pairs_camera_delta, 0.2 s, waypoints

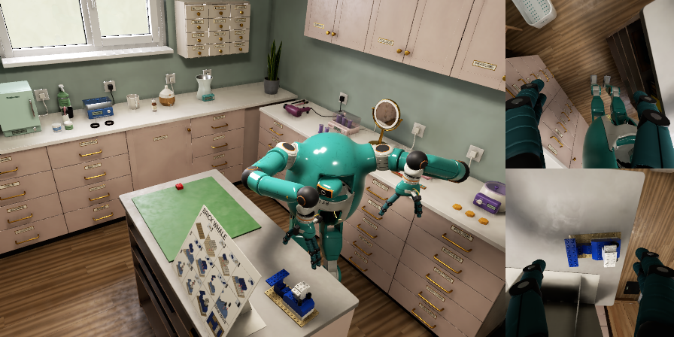R 169 296 1284, -4 87 49, 65 39 -65, 126, tips 0 -75 145, 12 74 147, -12 74 146. L 583 173 1433, -6 86 50, -100 -2 -8, 126, tips 0 75 145, 12 -74 147, -12 -74 147. Base. Camera 1105, 5 -86 -50

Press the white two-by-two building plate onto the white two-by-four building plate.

done
